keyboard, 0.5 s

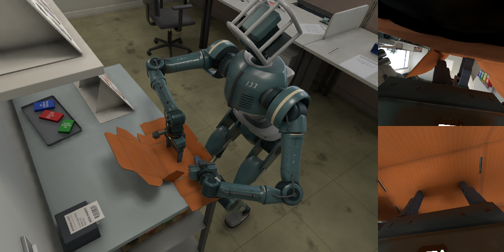R -4 968 822, -1 100 -1, -51 0 86, 90. L 98 948 773, -20 33 92, -98 -1 -21, 0. Base. Camera 983, 5 70 72, 100 -7 0

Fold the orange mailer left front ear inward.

L> d26 r10 s54 q8
